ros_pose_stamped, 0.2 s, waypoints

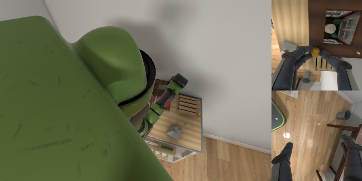R 339 -317 110, 40 -15 -90, 85 -31 43, 126, tips 0 -75 146, 12 74 147, -12 74 147. L 507 447 213, -3 -2 -100, 66 75 -3, 19, tips 0 17 145, 12 -19 147, -12 -18 147. Base. Head 68 55. Camera 59 67 998, 22 54 -81, 93 -38 0
right_pose: {position: {x: 0.3391, y: -0.3169, z: 0.1104}, orientation: {x: 0.800, y: 0.559, z: 0.126, w: 0.179}}
right_gripper: {position: 0.1261}
right_thumb: {thumb_x: 0.0000, thumb_y: -0.0749, thumb_z: 0.1456}
right_index: {index_x: 0.0115, index_y: 0.0737, index_z: 0.1467}
right_middle: {middle_x: -0.0115, middle_y: 0.0737, middle_z: 0.1467}
left_pose: {position: {x: 0.5070, y: 0.4469, z: 0.2130}, orientation: {x: -0.351, y: -0.936, z: 0.015, w: 0.009}}
left_gripper: {position: 0.0191}
left_thumb: {thumb_x: 0.0000, thumb_y: 0.0173, thumb_z: 0.1447}
left_index: {index_x: 0.0115, index_y: -0.0194, index_z: 0.1470}
left_middle: {middle_x: -0.0115, middle_y: -0.0182, middle_z: 0.1472}
base: {forward: 0.0000, left: 0.0000, turn_left: 0.000}
head: {pan: 1.181, tilt: 0.952}

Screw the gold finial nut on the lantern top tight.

right_pose: {position: {x: 0.3396, y: -0.3167, z: 0.1104}, orientation: {x: 0.800, y: 0.559, z: 0.125, w: 0.179}}
right_index: {index_x: 0.0115, index_y: 0.0736, index_z: 0.1468}
right_middle: {middle_x: -0.0115, middle_y: 0.0736, middle_z: 0.1468}
left_pose: {position: {x: 0.5069, y: 0.4488, z: 0.2142}, orientation: {x: -0.054, y: -0.998, z: 0.018, w: 0.000}}
left_gripper: {position: 0.0202}
left_thumb: {thumb_x: 0.0000, thumb_y: 0.0173, thumb_z: 0.1437}
left_index: {index_x: 0.0115, index_y: -0.0184, index_z: 0.1460}
left_middle: {middle_x: -0.0115, middle_y: -0.0172, middle_z: 0.1462}
base: {forward: -0.0002, left: 0.0002, turn_left: 0.000}
